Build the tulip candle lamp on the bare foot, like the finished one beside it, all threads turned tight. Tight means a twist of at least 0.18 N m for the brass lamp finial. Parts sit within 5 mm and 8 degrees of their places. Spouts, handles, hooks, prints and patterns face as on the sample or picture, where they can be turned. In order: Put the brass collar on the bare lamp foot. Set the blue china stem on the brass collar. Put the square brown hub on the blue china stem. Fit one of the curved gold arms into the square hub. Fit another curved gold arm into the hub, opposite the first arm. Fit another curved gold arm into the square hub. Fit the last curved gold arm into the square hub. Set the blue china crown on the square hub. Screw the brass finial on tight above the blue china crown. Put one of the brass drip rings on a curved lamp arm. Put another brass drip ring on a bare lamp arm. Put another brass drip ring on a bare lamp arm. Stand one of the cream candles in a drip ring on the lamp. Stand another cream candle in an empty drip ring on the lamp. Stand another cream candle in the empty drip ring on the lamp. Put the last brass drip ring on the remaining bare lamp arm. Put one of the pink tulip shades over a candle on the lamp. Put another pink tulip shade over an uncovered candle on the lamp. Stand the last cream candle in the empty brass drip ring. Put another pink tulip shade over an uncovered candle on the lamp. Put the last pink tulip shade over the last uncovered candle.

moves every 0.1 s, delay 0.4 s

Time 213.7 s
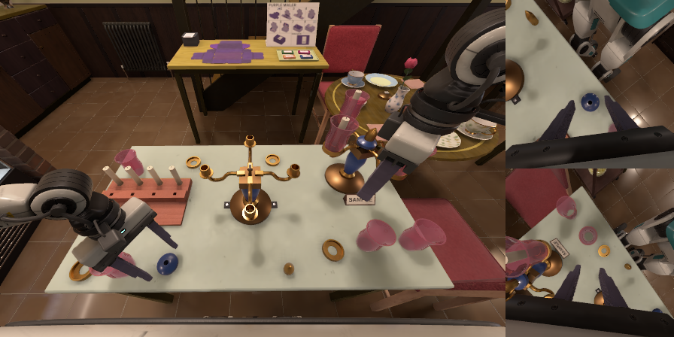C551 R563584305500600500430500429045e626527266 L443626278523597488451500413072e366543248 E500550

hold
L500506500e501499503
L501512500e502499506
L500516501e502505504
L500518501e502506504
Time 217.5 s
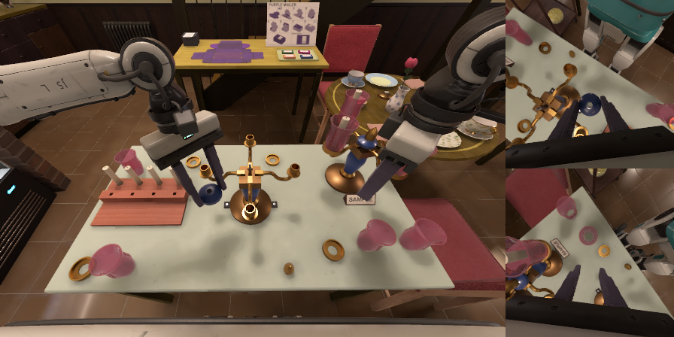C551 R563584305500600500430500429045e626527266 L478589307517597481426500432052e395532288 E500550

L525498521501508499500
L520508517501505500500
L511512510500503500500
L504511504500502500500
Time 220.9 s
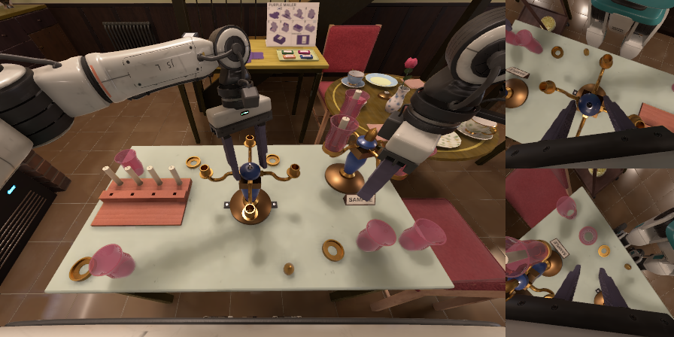C551 R563584305500600500430500429045e626527266 L498592324513596477414500449066e425531301 E500550

R466534475 L468487486501484502500
R466534475e481508524 L464494485501483503500
R467534476 L458502483501483503500e458496476
R467534476 L453508481501483502500
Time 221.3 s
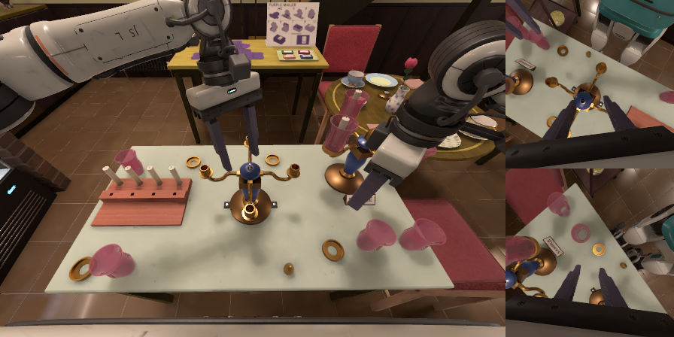C551 R555588300500600500430500429045e624528270 L492578321515597482423500436066e416525298 E500550

R467535475 L452512480501484502500
R467535476 L452517480500486503500
R471531479 L452519480500488503500
R477526483 L453520480500488502500
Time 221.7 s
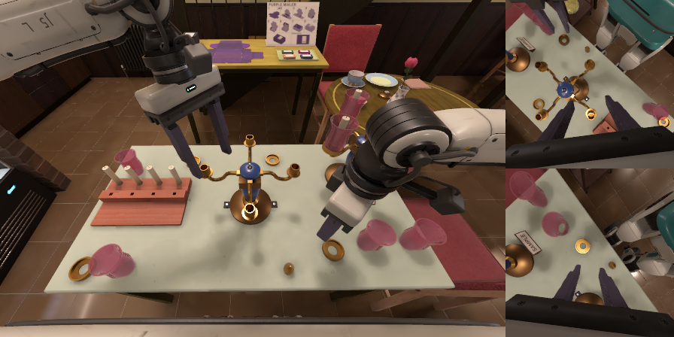C551 R541603289501600500430501429045e615532280 L476575314516598489442500419075e398522289 E500550

R487519490 L453521480500487502500
R496514496 L454522480500485503500
R499508499 L454521480500485504500
R500503500 L453521480500484504500
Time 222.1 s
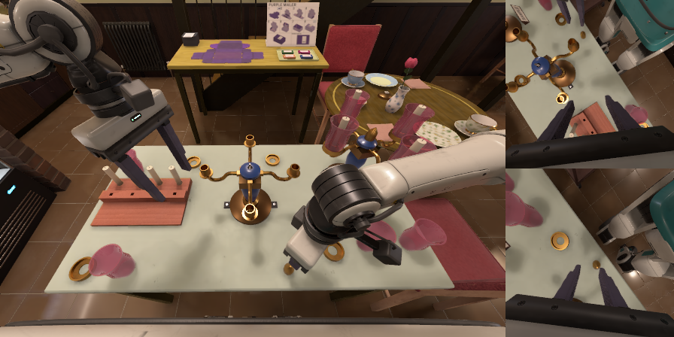C551 R527618278501600500430500429045e600541292 L455582305515599494461500408075e380526273 E500550

L453522480500484503500
L453522480500484503500
L453521480500484504500
L453521480499484504500
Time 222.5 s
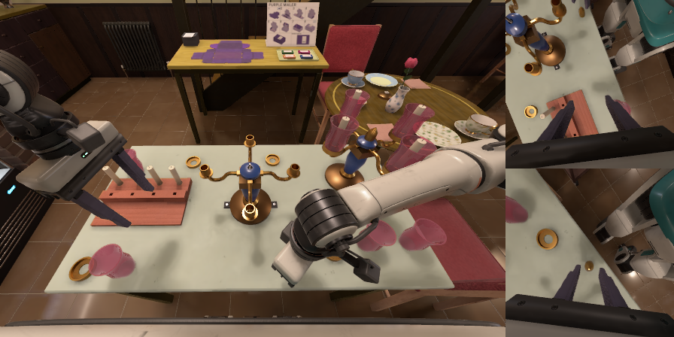C551 R524624276500600500430500429045e596546294 L434591297512599498482500402075e367532252 E500550

L453522480499485503500e501502452
Re500500500 L453523480500485503500e504503455
L456525481499484503500e506501463
L461529483499484503500e504498474
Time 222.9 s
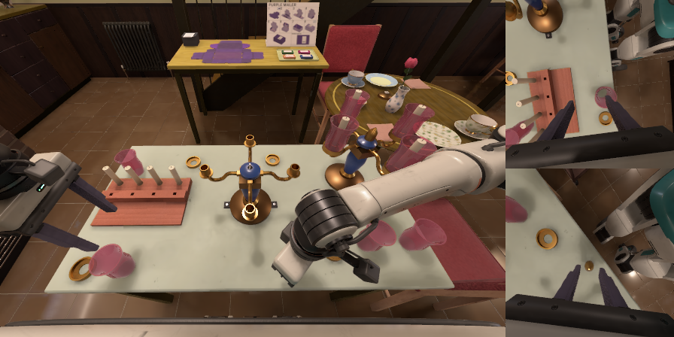C551 R524624276500600500430500429045e596546293 L414601288508600501507500400075e362535228 E500550

L473536489499484503500e501498489
L487538495499486503500e498499503
L496529498499490502500e497499509
L499518499500494502500e497500507
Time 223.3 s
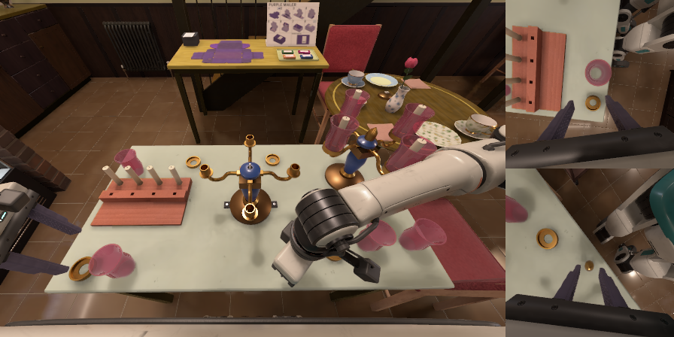C551 R524624276500600500430500429045e596546294 L394611279504600501530500405075e364536209 E500550

L500509500e498500504
L500503501500500500500e500501502
L500500501
hold
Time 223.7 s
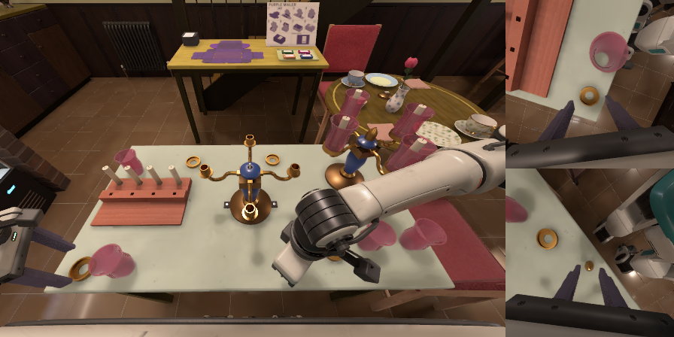C551 R524624276500600500430500429045e596546293 L386625276501600500549499413075e364535207 E500550

hold
R500508501
R500517501
R500524500
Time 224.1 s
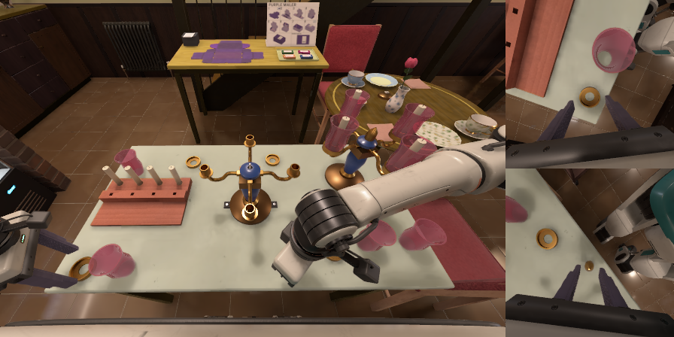C551 R524624276500600500430500429045e596546293 L386628276500600500550500414075e364535209 E500550

R500526500
R500521500
R500513500
R500506500
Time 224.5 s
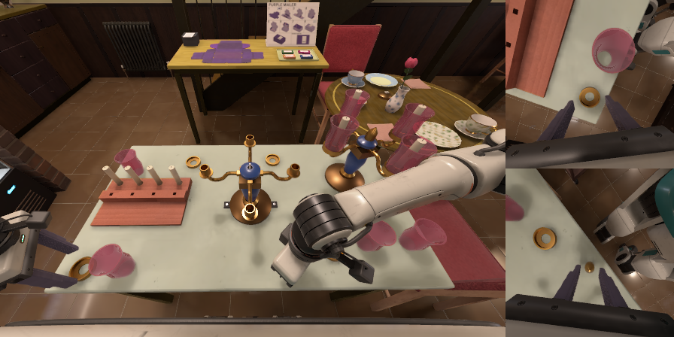C551 R524629276500600500430500429045e596548293 L386628276500600500550500414075e364535209 E500550

R499502500
hold
R500500500500500500473
hold
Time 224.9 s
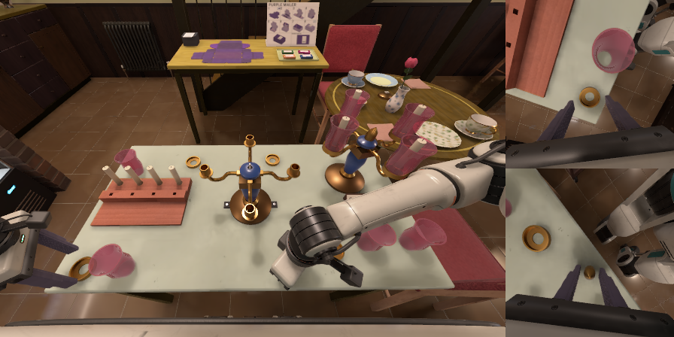C551 R524637276500600500430500429045e595553292 L386628276500600500550500414075e364535209 E500550

hold
hold
hold
hold
hold
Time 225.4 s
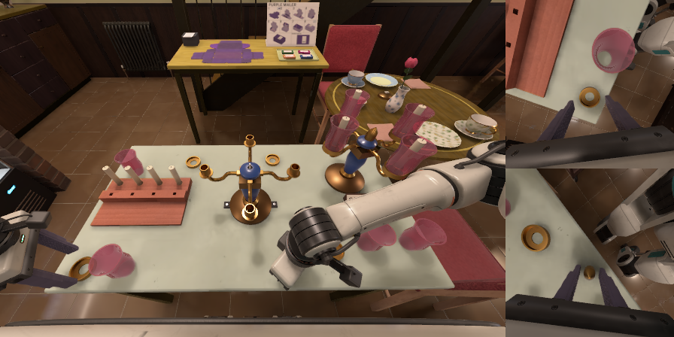C551 R524637276500600500430500429045e595554292 L386628276500600500550500414075e364535209 E500550

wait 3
R500491500500501500500
R499480501500502500500
R496468507500506500500
R494459513500510500500
R491453517500512500500
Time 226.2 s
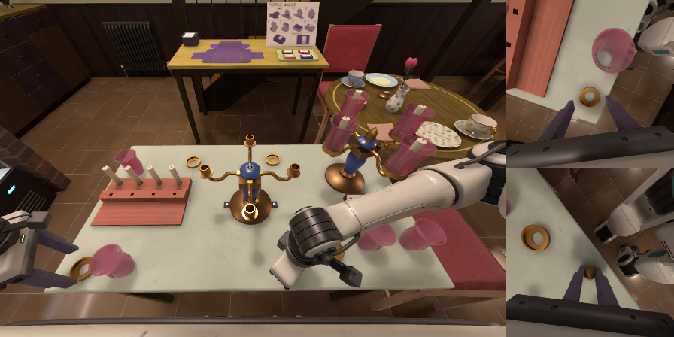C551 R524637276500600500430500429026e595554292 L386628276500600500550500414075e364535209 E500550

R490452518500513500500
R490453519500512500500
R490453520500512500500
R488454522500512500500
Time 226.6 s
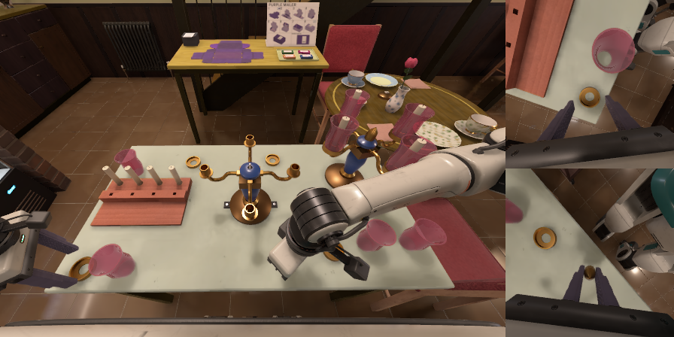C551 R522624279500600500424500436026e595547294 L386628276500600500550500414075e364535209 E500550

R487456524500512500500e487472504
R485459528500513500500
R483463532500514500500
R481472538500515500500
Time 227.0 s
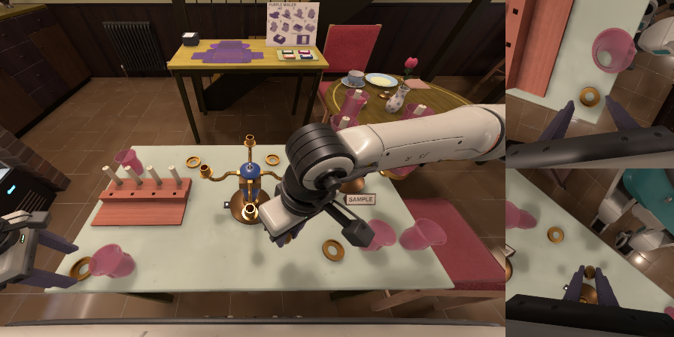C551 R518603287500600500413500451026e592535296 L386628276500600500550500414075e364535209 E500550

R478481542501516500500
R477489544501515500500
R478495543501513500500
R482500535501510500500
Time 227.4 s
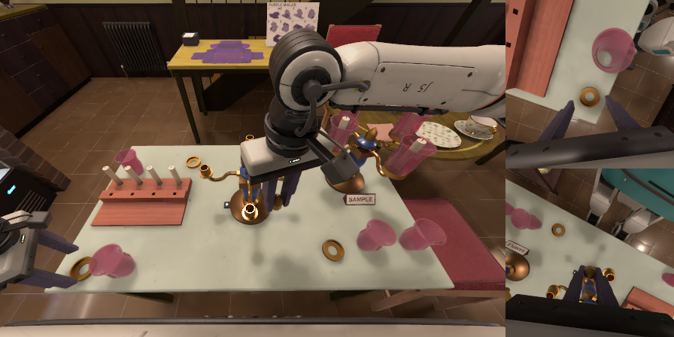C551 R511585299500600499405500469026e586525298 L386628276500600500550500414075e364535209 E500550

R487503526502507500500
R493507514502505501500
R498510505501503501500
R500508501
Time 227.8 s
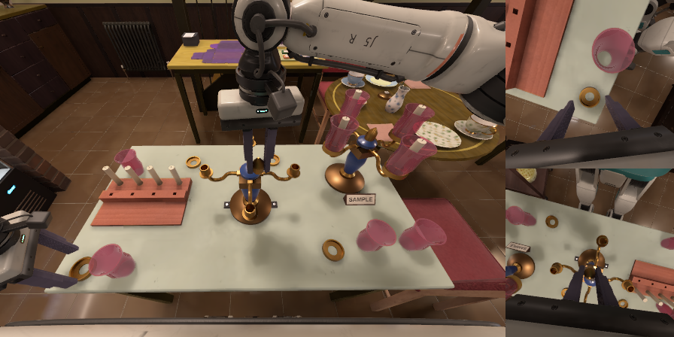C551 R502579317500600499400500491026e574522301 L386628276500600500550500414075e364535209 E500550

hold
R500501500
hold
hold
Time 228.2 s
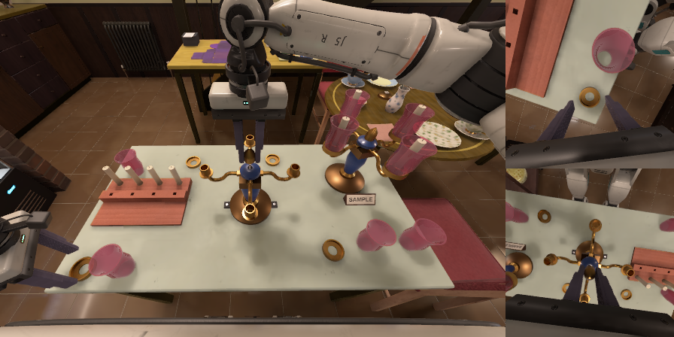C551 R498582324500600500400500499026e569523301 L386628276500600500550500414075e364535209 E500550

hold
R500501500
R500503500
R500505500
R500506500
R500506500
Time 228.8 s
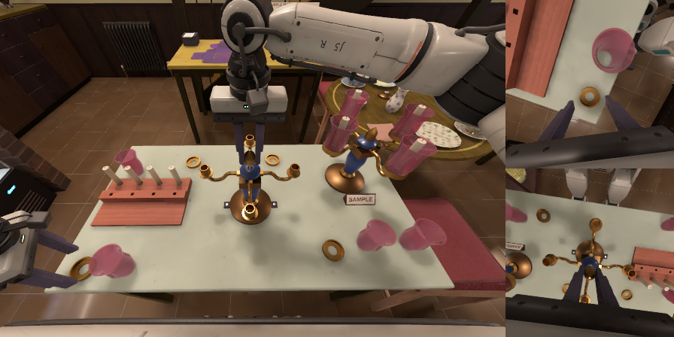C551 R498583325500600500400500499026e569524302 L386628276500600500550500414075e364535209 E500550

R500505500
R500505500
R500506500
R500506500
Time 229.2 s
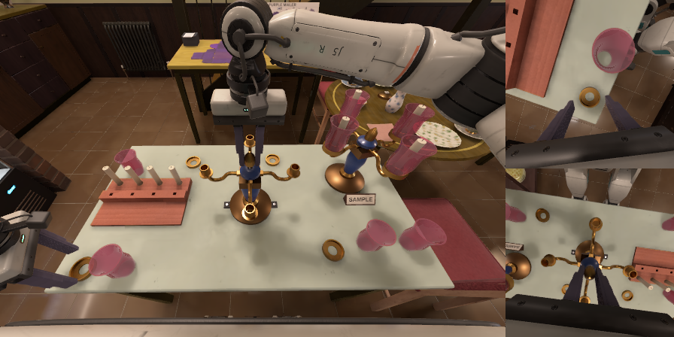C551 R498584325500600500400500499026e569525302 L386628276500600500550500414075e364535209 E500550

R500504500
hold
hold
R500503499500521500500
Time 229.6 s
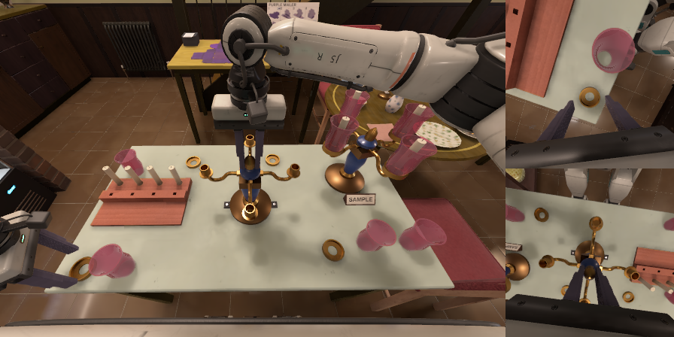C551 R498587325500600500400500499026e569526302 L386628276500600500550500414075e364535209 E500550

R500503499500542500500
R500503499500550500500
R500503499500550500500e501494499
R500503499500551500500
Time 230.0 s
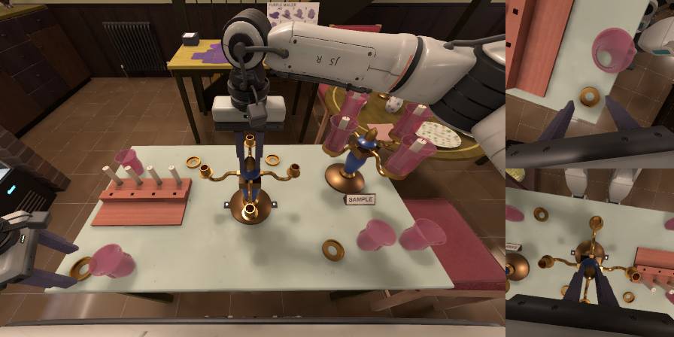C551 R498588325500600500400500503026e569526302 L386628276500600500550500414075e364535209 E500550

R500503499500551500500
R500503499500551500500
R500503499500551500500
R500503500500551500500
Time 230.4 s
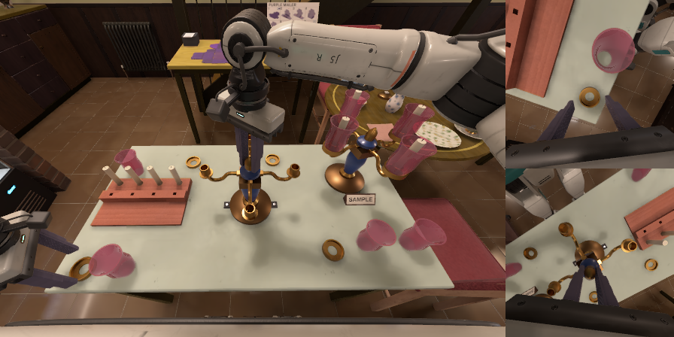C551 R498588325500600500428500569026e569525302 L386628276500600500550500414075e364535209 E500550

R500503500500551500500
R500503500500551500500
R500503500500551500500
R500503500500551500500
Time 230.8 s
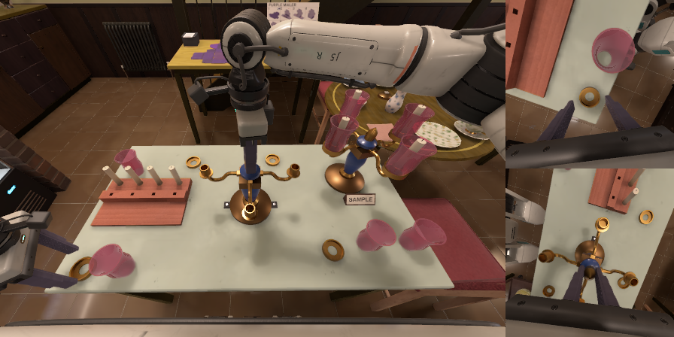C551 R498588325500600500495500600026e569523302 L386628276500600500550500414075e364535209 E500550

R500504500500550500500
R500504500500551500500
R500504500500551500500
R500504500500551500500
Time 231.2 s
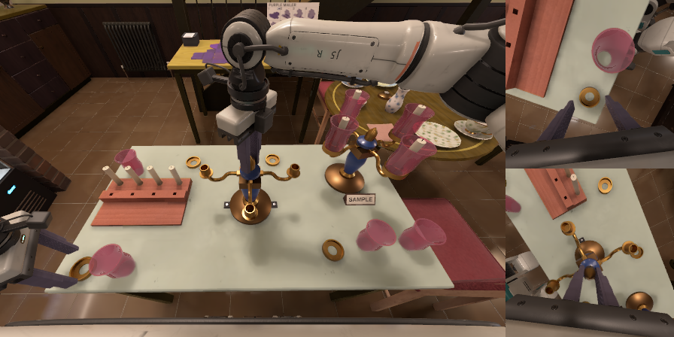C551 R498588325500600500565500576026e569521301 L386628276500600500550500414075e364535209 E500550

R500504500500551500500e500492498
R500504500500551500500
R500504500500551500500
R500504500500551500500
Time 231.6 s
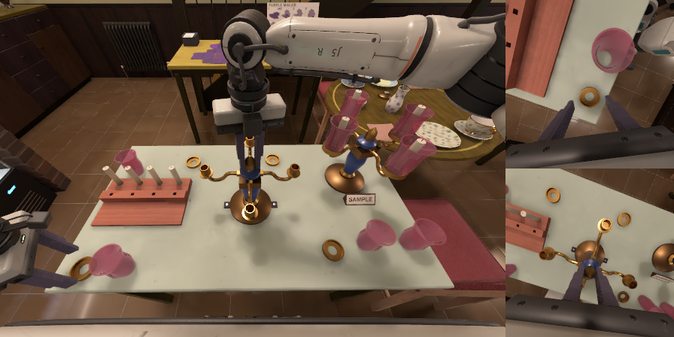C551 R498588325500600500599500511026e569520301 L386628276500600500550500414075e364535209 E500550

R500504500500547500513
R500504500500530500500
hold
hold
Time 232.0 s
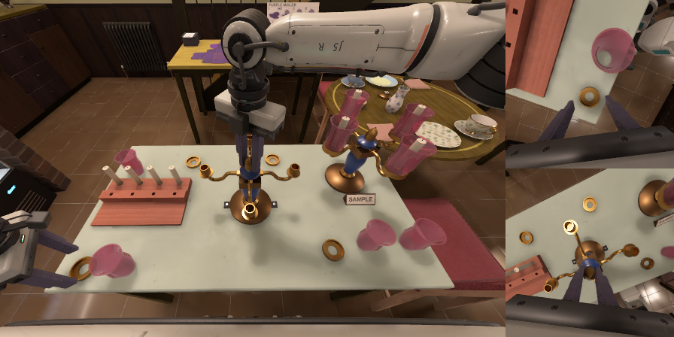C551 R498588325500600500580500440026e569516300 L386628276500600500550500414075e364535209 E500550

hold
hold
R500500500500478500500
R500500500500455500500
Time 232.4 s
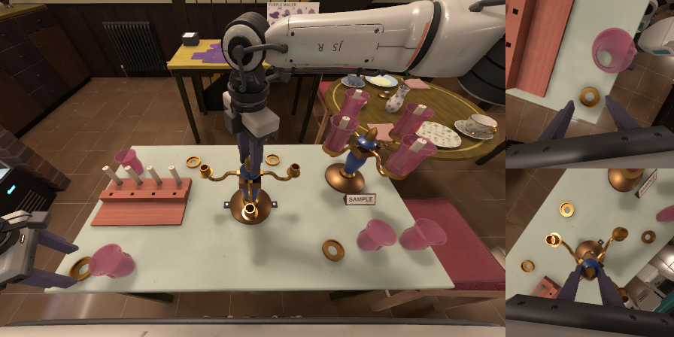C551 R498589325500600500554500416039e568515300 L386628276500600500550500414075e364535208 E500550

R500500500500446500500
R500499500501446500500
R500499500501446500500
R500499500500445500500
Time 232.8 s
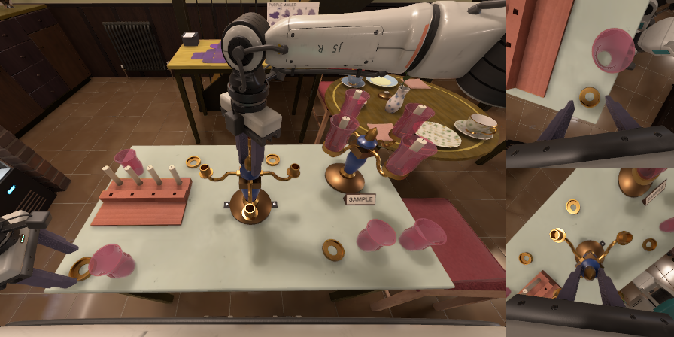C551 R498589325500600500571500430039e569516300 L386628276500600500550500414075e364535209 E500550

R500500500499445500500
R500500500500446500500
R500500500500446500500
R500500500500445500500
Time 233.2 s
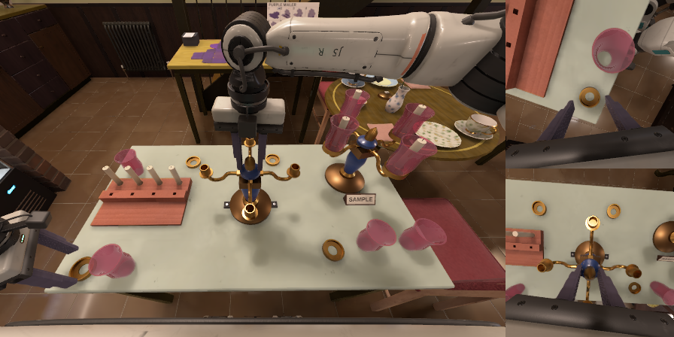C551 R498588325500600501600500504039e569519301 L386628276500600500550500414075e364535209 E500550

R499500500500445500500
R500500500500446500500
R500500500500446500500
R500499500500446500500e500500500
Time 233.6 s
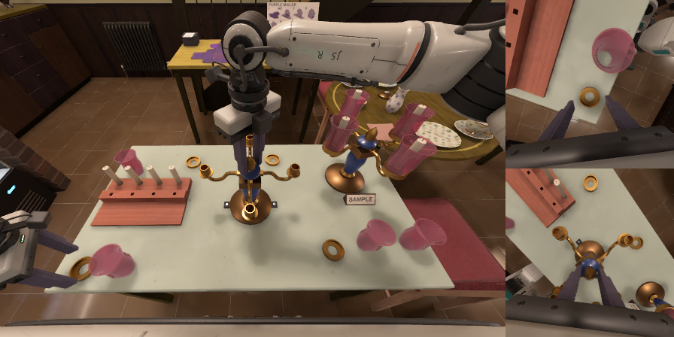C551 R498588325500600500565500576039e569521301 L386628276500600500550500414075e364535209 E500550

R500499500500445500500
R500499500500445500500
R500500500500446500500
R500500500500446500500
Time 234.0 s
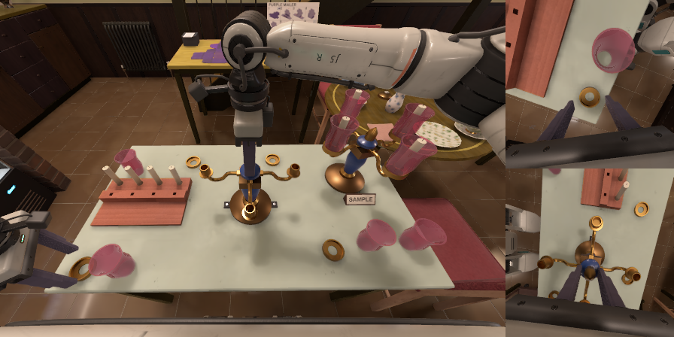C551 R498588325500600500489500599039e569524302 L386628276500600500550500414075e364535209 E500550

R500500500500445500500
R500500500500445500500
R500500500500446500500
R500499500500446500476
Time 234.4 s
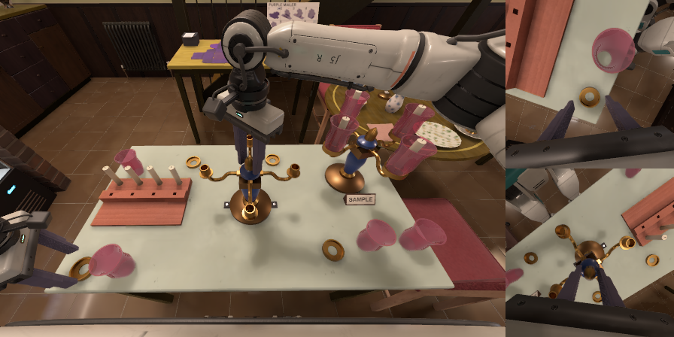C551 R498588325500600500420500560039e569525302 L386628276500600500550500414075e364535209 E500550

R500499500500446500500
R500500500500449500500
R500500500501468500500
R500500500501492500500
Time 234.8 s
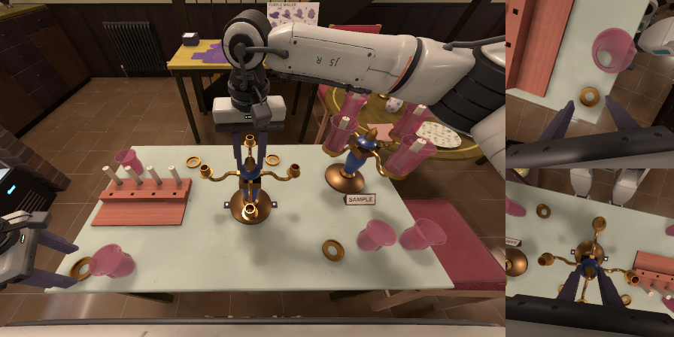C551 R498588325500600500402500483039e569527302 L386628276500600500550500414075e364535209 E500550

R500500500500521500500
R500500500500544499500
R500500500500553500500
R500500500500554500500e501493499
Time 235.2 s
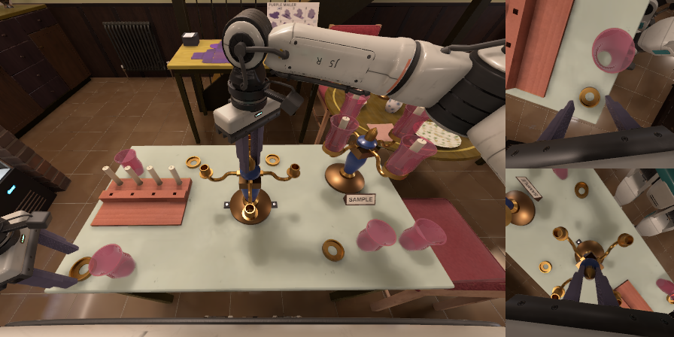C551 R498588325500600500427500431026e569528302 L386628276500600500550500414075e364535209 E500550

R500500500500555500500
R500500500500555500500
R500500500500554500500
R500500500500554500500
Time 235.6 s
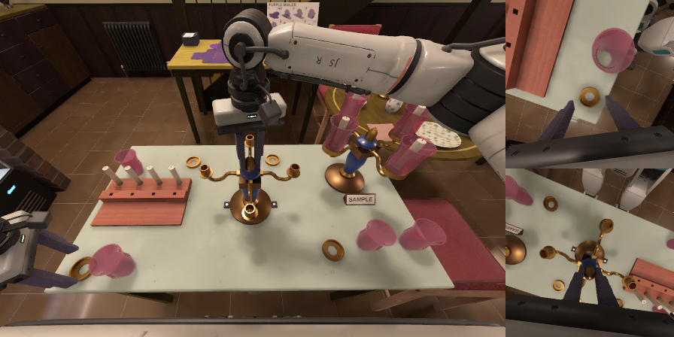C551 R498588325500600500401500487026e569527302 L386628276500600500550500414075e364535209 E500550

R500500500500555500500
R500500500500555500500
R500500500500555500500
R500500500500555500500
